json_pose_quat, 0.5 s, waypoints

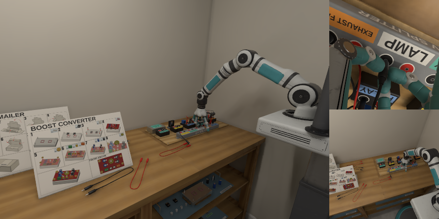R 688 2 55, 4 -7 -100, 50 86 -4, 10, tips 0 -13 131, 101 -33 138, 7 10 131, -8 11 131, -100 -33 139. Base. Camera -198 1065 570, 75 -59 -28, -61 -79 4
{"arm": {"position": [0.688, 0.002, 0.055], "rotation": [0.028, 0.259, 0.965, -0.027], "gripper": 0.010, "thumb": [0.000, -0.013, 0.131], "index": [0.101, -0.033, 0.138], "middle": [0.007, 0.010, 0.131], "ring": [-0.008, 0.011, 0.131], "little": [-0.100, -0.033, 0.139]}, "base": [0.000, 0.000, 0.000]}

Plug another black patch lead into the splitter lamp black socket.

{"arm": {"position": [0.688, 0.001, 0.056], "gripper": 0.023, "thumb": [0.000, -0.019, 0.133], "index": [0.113, -0.037, 0.129], "middle": [0.012, 0.016, 0.133], "ring": [-0.012, 0.017, 0.133], "little": [-0.113, -0.037, 0.129]}}
